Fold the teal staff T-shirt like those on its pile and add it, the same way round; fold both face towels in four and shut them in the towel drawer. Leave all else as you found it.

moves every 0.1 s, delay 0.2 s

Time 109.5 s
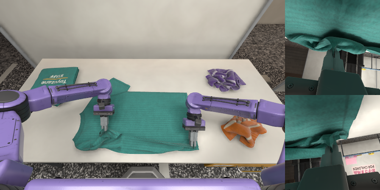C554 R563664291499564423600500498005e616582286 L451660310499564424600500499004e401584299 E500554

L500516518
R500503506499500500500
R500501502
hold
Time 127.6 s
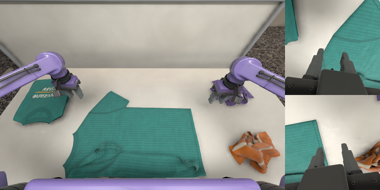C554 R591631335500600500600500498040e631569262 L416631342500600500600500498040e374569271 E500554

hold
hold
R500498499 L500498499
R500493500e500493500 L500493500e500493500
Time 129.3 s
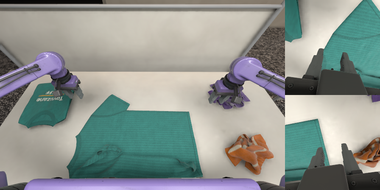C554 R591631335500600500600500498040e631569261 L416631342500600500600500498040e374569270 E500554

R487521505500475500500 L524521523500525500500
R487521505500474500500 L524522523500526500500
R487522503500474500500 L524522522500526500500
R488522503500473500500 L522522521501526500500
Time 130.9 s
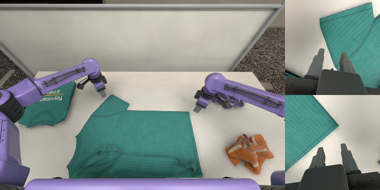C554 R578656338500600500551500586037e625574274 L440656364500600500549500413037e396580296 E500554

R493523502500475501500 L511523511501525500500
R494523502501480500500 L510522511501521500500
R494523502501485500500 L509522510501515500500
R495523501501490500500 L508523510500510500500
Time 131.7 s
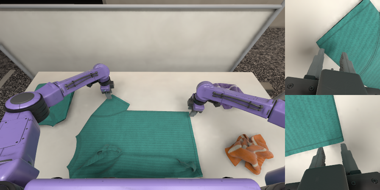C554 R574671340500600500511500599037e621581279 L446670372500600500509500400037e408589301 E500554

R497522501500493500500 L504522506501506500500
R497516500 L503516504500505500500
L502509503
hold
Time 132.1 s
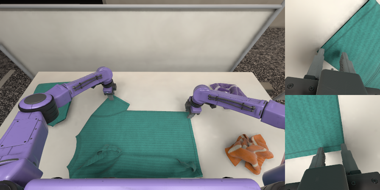C554 R573678340500600500504500600037e619584282 L448678374500600500501500400037e414593303 E500554

hold
hold
R500500500
hold
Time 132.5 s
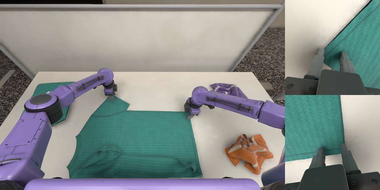C554 R573680340500600500501500600037e618584283 L449680374500600500499500400037e417594303 E500554

R500503500 L498502499
R499505499 L497505498
R499507499 L495507497e497505497
R498507499 L495508497e497507496
hold
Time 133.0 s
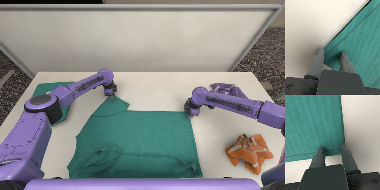C554 R572681340500600500501500600037e618585283 L448681374500600500498500400037e416595303 E500554

R499503500500500500497
L499501499500500500497
L500501499500500500509
hold
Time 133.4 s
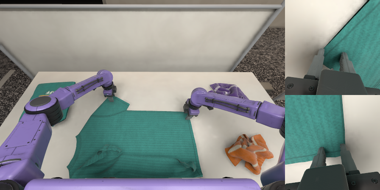C554 R572682340500600500501500600035e617585283 L447682374500600500499500400036e416596302 E500554

L500501500
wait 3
R500501500
R500501500500500500496 L500502500500500500495
R500501499 L500502499
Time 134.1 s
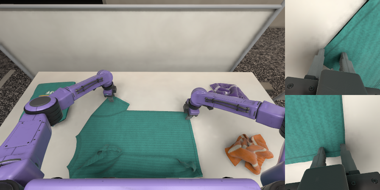C554 R572682340500600500501500600035e617585284 L447682374500600500499500400036e415596302 E500554

R500501498500500500495e502504496 L500502498500500500495
R500501497e503504495 L500502497
R500501496500500500496e503504495 L500502496500500500495
R500502496e502501497 L500502495
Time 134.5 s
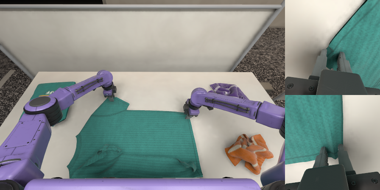C554 R572683340500600500501500600025e618586283 L447683373500600500499500400026e415596302 E500554

R500501496500500500495 L500502496500500500495
R499501496 L500502496
R500501496500500500495 L500502496499500500495
R500501496 L500502495
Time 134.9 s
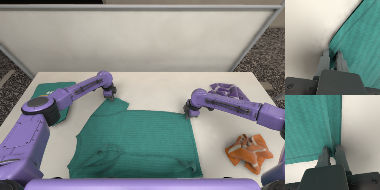C554 R572683339500600500501500600016e618587282 L447683372500600501499501400016e414596302 E500554

R500501496500500500494 L499502495500500500494
R500501495500500500494 L499502495500500500494
R500501495 L499502495
R500501496 L500502496
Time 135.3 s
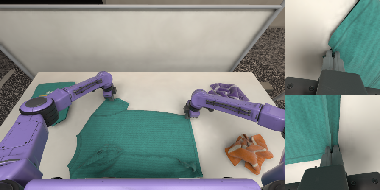C554 R572683337500600500501500600005e619586282 L447683371500600500499500400005e413596301 E500554

L500502497
R500501499500500500490 L500502498499500500490
hold
hold
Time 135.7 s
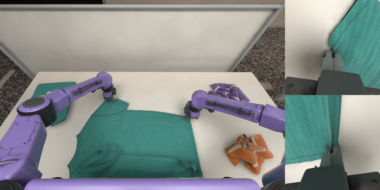C554 R572683336500600500501500600004e619586281 L447683370500600500499500400003e411596301 E500554

hold
R499495497 L499486492
R499490495 L499470485
R499485493 L499457479e466478489
R500484491 L500453475500500500500
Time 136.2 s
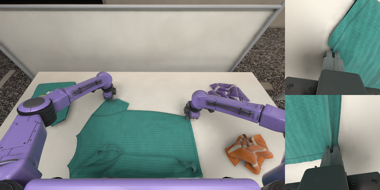C554 R572682336500600500501500600004e620585280 L447681369500600500499500400003e408594300 E500554

R500484490 L500455473
R500485491 L500458473
R500487491 L499461472
R500487491 L499463471
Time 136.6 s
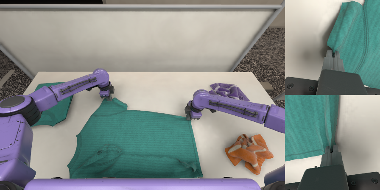C554 R572678334500600500501500600004e622584278 L447669363500600501499501400003e400588297 E500554

R500488490 L499464469e477484484
R500488489 L500465468
R500489488 L500467467
R500489488 L500469465
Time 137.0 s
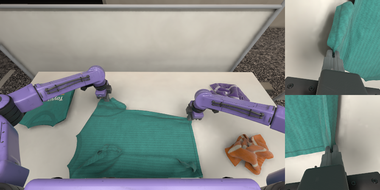C554 R572674331500600500501500600004e624582276 L447658354500600501499501400003e392582293 E500554

R500490487 L500470463
R500491487 L500471461
R500491486 L499473459e481490478
R499491485 L499474457
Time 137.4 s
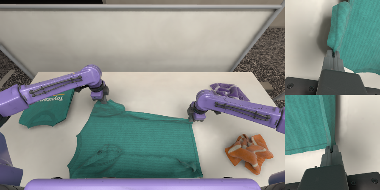C554 R572670327500600500501500600004e625580273 L447648343500600501499501400003e386577287 E500554

R500491485 L499475455
R499492485 L500477455
R500495488 L500483465
hold
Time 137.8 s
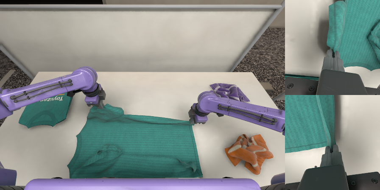C554 R572668323500600500501500600004e627579269 L446640331500600501499501400003e380574280 E500554

R500499497
hold
hold
hold
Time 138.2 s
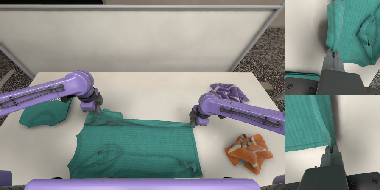C554 R572666320500600500501500600004e628578268 L446635322500600500499500400003e377572276 E500554

hold
hold
hold
hold
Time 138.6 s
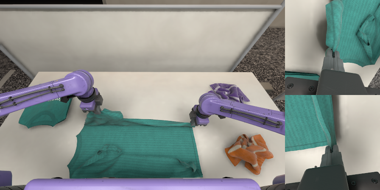C554 R572666320500600500501500600004e628578267 L446635322500600500499500400003e377572276 E500554

R500500502 L500500502 B499500500
R500500503 L500500503 B497500500
R500500505 L500500505 B495500500
R500500507 L500500507 B493500500
R500500509 L500499509 B492500500
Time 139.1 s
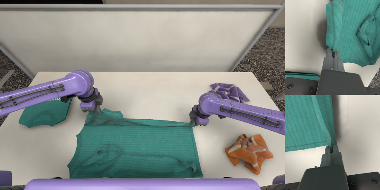C554 R572666320500600500501500600004e628578267 L446635322500600500499500400003e377572276 E500554

R500500511e497503506 L500499511 B491500500
R500499513e497503506 L500499513 B490500500
R500500515 L500500515 B488500500
R500499517 L500500517 B486500500
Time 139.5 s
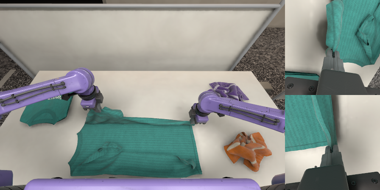C554 R572666323500600500501500600004e627578269 L446635325500600500499500400003e378572277 E500554

R500500518 L500500518 B485500500
R500499519 L500500519 B485500500
R500500521 L500500521e507504511 B484500500
R500500522 L500500522 B484500500
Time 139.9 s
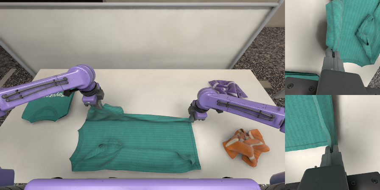C554 R572666328500600500501500600004e626579272 L446635330500600500499500400003e380571280 E500554

R500500523 L500500522 B483500500
R500499523 L500499522 B483500500
R500499523 L500499523 B482500500
R500499523 L500499523 B482500500
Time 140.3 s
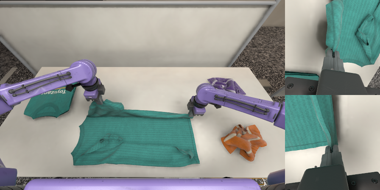C554 R572666334500600500501500600004e624579276 L446635336500600500499500400003e382572283 E500554

R500500523 L500500523 B482500500
R500500523 L500500523 B483500500
R500500523e490504512 L499500523 B484500500
R500500522e491505510 L499500522 B484500500
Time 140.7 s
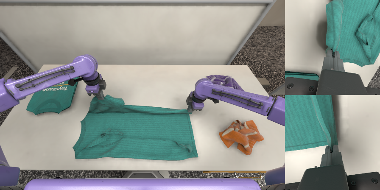C554 R572666341500600500501500600004e620579281 L447635344500600500499500400003e385572287 E500554

R500500520 L499500521 B485500500
R500500519 L500500519 B486500500
R500499518 L500499517 B487500500
R500500517 L500500516e508503508 B488500500
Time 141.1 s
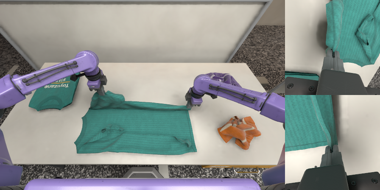C554 R572666348500600500501500600004e617581285 L446635350500600499499500400003e389572290 E500554

R500500515 L500500515e508503508 B489500500
R500500513 L500500513e507503507 B491500500
R500499511 L500500511e506501506 B492500500
R500499509 L500500509e505501505 B494500500
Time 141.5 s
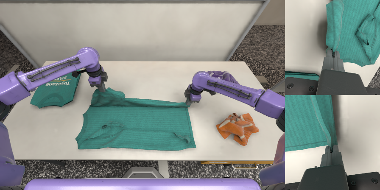C554 R572666354500600500501500600004e614581288 L446635356500600500499500400003e391572293 E500554

R499500506 L500500507e504501504 B496500500
R499500504 Le502501502 B498500500
R500500503
hold
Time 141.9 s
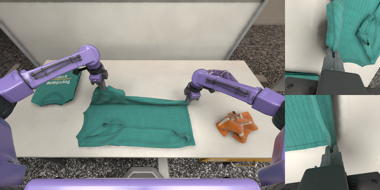C554 R572666357500600500501500600004e613581290 L446635359500600500499500400003e393572295 E500554

hold
hold
hold
hold
hold
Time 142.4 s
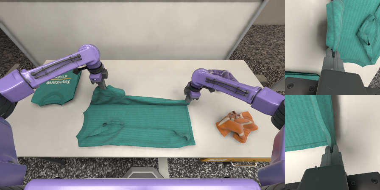C554 R572665357500600500501500600004e612581290 L446634359500600500499500400003e394572294 E500554

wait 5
R500503496504500500500 L500506488504500500500
R500505493507500500500 L499512477507500500500
R500506489510500500500 L499517468510500500500
R499505488512500500500 L499518465511500500500
R499505488512500500500 L499518465512500500500
